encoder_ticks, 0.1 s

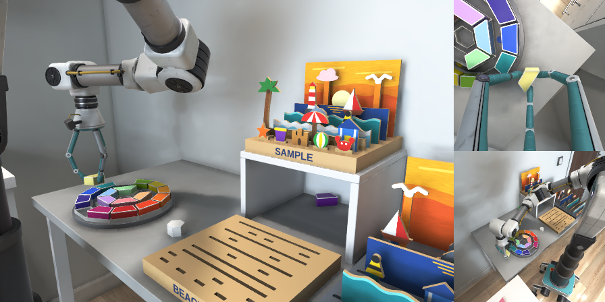R joints 58 2 -91 92 58 -89 21, 441 175 48, 0 0 -100, 35 94 0, 34, tips 0 -24 199, 19 12 199, -19 13 199. Torso joints 496. Base. Camera -278 -513 346, 91 35 -24, 35 -94 -2
2710,2066,1013,3092,2706,1031,2286,34,0,-24,199,19,12,199,-19,13,199,496,0,0,2048

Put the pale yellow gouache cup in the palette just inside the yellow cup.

2699,2132,1069,3194,2703,965,2520,19,0,-16,198,15,6,198,-15,6,198,496,0,0,2048
